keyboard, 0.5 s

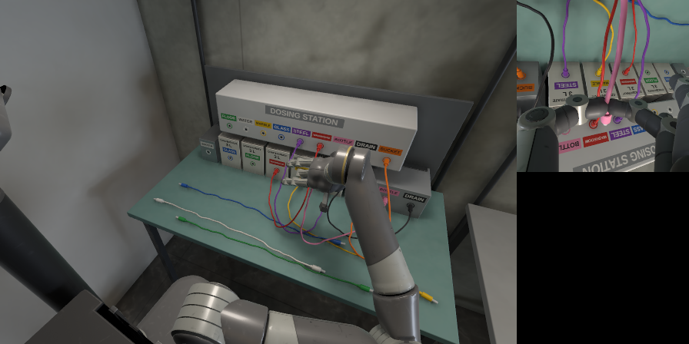R 172 581 636, -9 75 66, -95 -26 16, 0, tips 0 -6 158, 30 95 177, 0 15 159, -30 94 176. Base. Camera 1648, -1 65 76, 100 2 0

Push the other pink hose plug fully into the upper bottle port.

> d84 r4 w71 k7 e5 j4
